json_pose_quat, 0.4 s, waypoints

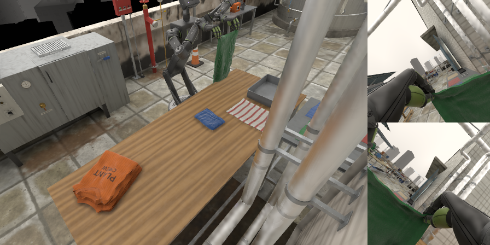R 491 -90 480, 71 -1 -70, 70 13 70, 0, tips 13 40 126, 21 52 126, 5 52 126, -12 47 121, -28 49 109. L 487 149 481, 72 0 -70, -69 -10 -71, 0, tips 14 -39 125, 22 -50 126, 4 -53 126, -12 -47 122, -28 -49 109. Base. Camera 1496 -1459 1113, -54 49 -68, 70 71 -4
{"right": {"position": [0.491, -0.090, 0.480], "rotation": [0.293, 0.610, 0.693, 0.251], "gripper": 0.000, "thumb": [0.013, 0.040, 0.126], "index": [0.021, 0.052, 0.126], "middle": [0.005, 0.052, 0.126], "ring": [-0.012, 0.047, 0.121], "little": [-0.028, 0.049, 0.109]}, "left": {"position": [0.487, 0.149, 0.481], "rotation": [0.261, -0.684, 0.617, -0.289], "gripper": 0.000, "thumb": [0.014, -0.039, 0.125], "index": [0.022, -0.050, 0.126], "middle": [0.004, -0.053, 0.126], "ring": [-0.012, -0.047, 0.122], "little": [-0.028, -0.049, 0.109]}, "base": [0.000, 0.000, 0.000]}

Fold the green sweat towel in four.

{"right": {"position": [0.488, -0.090, 0.478], "rotation": [0.291, 0.610, 0.693, 0.249], "thumb": [0.019, 0.077, 0.108], "index": [0.019, 0.032, 0.117], "middle": [0.005, 0.040, 0.120], "ring": [-0.012, 0.047, 0.122]}, "left": {"position": [0.484, 0.150, 0.479], "rotation": [0.260, -0.685, 0.617, -0.287], "thumb": [0.019, -0.074, 0.108], "index": [0.019, -0.032, 0.117], "middle": [0.005, -0.041, 0.120], "ring": [-0.012, -0.048, 0.122], "little": [-0.028, -0.050, 0.109]}}
